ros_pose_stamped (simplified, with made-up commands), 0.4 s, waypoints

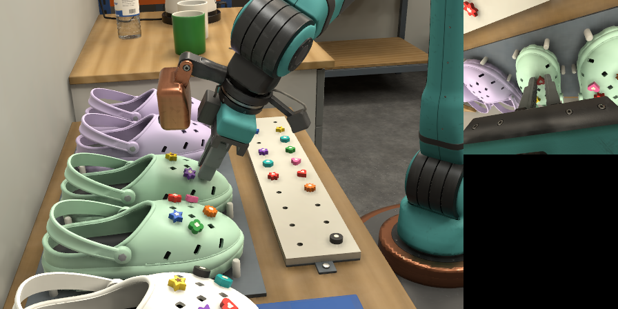R 469 504 82, 45 -11 -89, -22 95 -23, 16. Camera 264 1239 446, 20 -89 -41, -98 -21 -3
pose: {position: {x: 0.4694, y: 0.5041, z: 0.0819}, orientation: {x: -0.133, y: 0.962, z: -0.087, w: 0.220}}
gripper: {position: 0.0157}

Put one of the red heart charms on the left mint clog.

pose: {position: {x: 0.4696, y: 0.5041, z: 0.0813}, orientation: {x: -0.133, y: 0.963, z: -0.087, w: 0.219}}
gripper: {position: 0.0307}
